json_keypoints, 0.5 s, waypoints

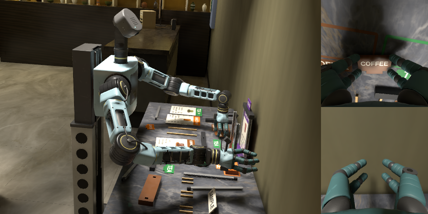R 650 -324 161, 100 -2 -3, -2 -100 1, 33, tips 18 -25 130, 19 25 131, -19 25 131, -19 -25 131. L 579 268 11, 0 0 -100, 15 -99 0, 57, tips 19 36 119, 19 -37 119, -19 -36 119, -19 37 119. Base. Camera 367 -1510 782, -7 94 -34, 99 10 5
{"right": {"points": [530.3, -321.8, 164.4, 650.7, -297.5, 160.7, 649.7, -350.5, 161.3], "thumb": [18.4, -24.5, 130.5], "index": [18.6, 24.8, 130.6], "middle": [-18.6, 24.7, 131.0], "ring": [-18.6, -24.5, 131.0]}, "left": {"points": [579.5, 268.3, 130.6, 585.0, 230.3, 10.5, 573.7, 306.3, 10.6], "thumb": [18.8, 36.4, 119.4], "index": [18.6, -36.6, 119.5], "middle": [-18.6, -36.4, 119.2], "ring": [-18.6, 36.6, 119.2]}, "base": [0.0, 0.0, 0.000]}

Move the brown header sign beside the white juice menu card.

{"right": {"points": [529.3, -322.0, 165.1, 649.7, -297.5, 161.4, 648.8, -350.9, 161.9], "thumb": [18.4, -24.7, 130.5], "index": [18.6, 25.5, 130.5], "middle": [-18.6, 24.6, 131.0], "ring": [-18.6, -24.3, 130.5]}, "left": {"points": [578.4, 268.0, 157.1, 582.9, 237.4, 37.1, 573.7, 298.6, 37.1], "thumb": [18.8, 29.2, 118.3], "index": [18.6, -24.2, 116.9], "middle": [-18.6, -24.0, 116.8], "ring": [-18.6, 24.3, 116.6]}, "base": [-0.1, -0.1, 0.000]}
